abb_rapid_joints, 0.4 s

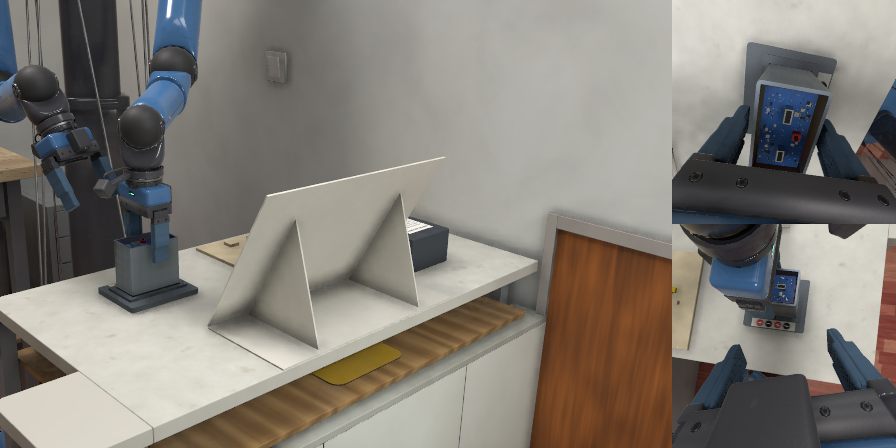R joints -16 1 106 15 -77 -26, 512 -32 174, 39 37 -84, 68 -73 0, 94. L joints -18 30 56 0 -86 134, 579 55 89, -1 0 -100, -90 -43 1, 74. Torso joints 825. Base. Camera 1901 -62 562, -90 32 -31, 33 94 4
T_ROB_R: MoveAbsJ [-16.4,1.0,105.6,14.6,-77.1,-26.2], vmax, fine, tool0;
T_ROB_R: g_MoveTo 94.0;
T_ROB_L: MoveAbsJ [-17.9,29.6,56.3,-0.1,-86.4,133.6], vmax, fine, tool0;
T_ROB_L: g_MoveTo 74.4;
Set_torso [824.7];
Set_base [0.0,0.0,0.0];

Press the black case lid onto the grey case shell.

T_ROB_R: MoveAbsJ [-16.5,1.0,105.6,14.5,-77.1,-26.1], vmax, fine, tool0;
T_ROB_L: MoveAbsJ [-15.2,24.9,71.5,-0.1,-96.9,130.9], vmax, fine, tool0;
Set_base [-0.1,-0.1,0.0];
